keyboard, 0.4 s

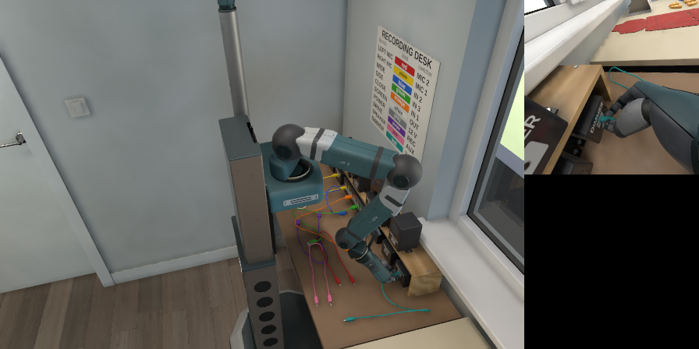R 372 1173 906, 69 65 33, 18 29 -94, 0, tips 14 38 124, 17 59 126, 7 45 63. Base. Camera 1219, -5 60 80, 100 9 0

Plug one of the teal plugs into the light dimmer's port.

> z5 thumb -3 -25 9 index -3 25 9
